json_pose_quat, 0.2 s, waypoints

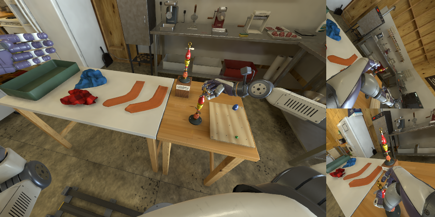R 513 -334 1012, 20 78 -59, 97 -24 1, 16, tips 17 26 106, 17 69 107, 7 44 74, -10 40 65, -22 39 58. L 479 181 1300, -4 -100 7, -98 5 20, 96, tips 15 12 123, 21 -106 124, 4 -106 125, -13 -107 122, -28 -104 102. Camera 126 -22 1387, 66 -19 -73, -27 -96 0
{"right": {"position": [0.513, -0.334, 1.012], "rotation": [0.276, -0.700, -0.551, -0.361], "gripper": 0.016, "thumb": [0.017, 0.026, 0.106], "index": [0.017, 0.069, 0.107], "middle": [0.007, 0.044, 0.074], "ring": [-0.010, 0.040, 0.065], "little": [-0.022, 0.039, 0.058]}, "left": {"position": [0.479, 0.181, 1.300], "rotation": [0.576, 0.518, -0.442, 0.451], "gripper": 0.096, "thumb": [0.015, 0.012, 0.123], "index": [0.021, -0.106, 0.124], "middle": [0.004, -0.106, 0.125], "ring": [-0.013, -0.107, 0.122], "little": [-0.028, -0.104, 0.102]}}

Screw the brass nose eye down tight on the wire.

{"right": {"position": [0.510, -0.334, 1.015], "rotation": [0.259, -0.648, -0.667, -0.263], "thumb": [0.017, 0.025, 0.107], "middle": [0.007, 0.044, 0.073], "little": [-0.021, 0.039, 0.059]}, "left": {"position": [0.479, 0.182, 1.299], "rotation": [0.575, 0.519, -0.441, 0.452]}}
